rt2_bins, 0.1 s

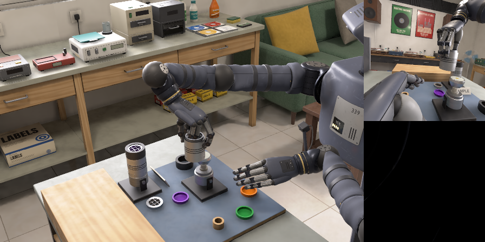R 572 -121 212, 1 0 -100, -68 73 -1, 53, tips 15 13 124, 24 80 125, 6 80 125, -10 41 57, -21 40 52. L 439 -36 108, 50 -65 -57, -86 -31 -41, 96, tips 15 12 123, 21 -106 124, 4 -106 125, -13 -107 122, -28 -104 102. Camera 987 809 814, -33 -82 -47, -92 40 -5

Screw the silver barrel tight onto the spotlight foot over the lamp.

0 121 124 125 129 129 141 154 128 128 128 128 128 128 128 128 128 128 128 128 128 128 128 128 128 128 128 128 128 0 128 128 128 128 128 128 128 128 128 128 128 128 128 128 128
